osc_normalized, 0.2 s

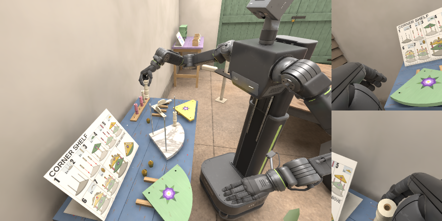R 587 -266 330, 21 47 -86, 92 -40 1, 18, tips 12 22 104, 20 50 105, 6 54 105, -8 35 49, -18 35 44. L 421 381 178, 35 -35 -87, -93 -7 -35, 81, tips 13 10 103, 18 -89 104, 3 -90 105, -11 -90 102, -24 -88 86. Base. Camera 728 619 729, -23 -80 -55, -95 30 -4

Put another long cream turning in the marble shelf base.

[0.041, 0.240, 0.125, 0.008, -0.002, 0.229, 0.93, 0.006, -0.002, 0.002, 0.000, 0.000, 0.000, 0.000, 0.000, 0.000, 0.001, 0.010, -0.011, 0.000, 0.000, 0.000, 0.000, 0.000, 0.000, 0.000, 0.000, 0.000, -1.00, 0.000, 0.000, 0.000, 0.000, 0.000, 0.000, 0.000, 0.000, 0.000, 0.000, 0.000, 0.000, 0.000, 0.000, 0.000, 0.000, 0.000, 0.000]
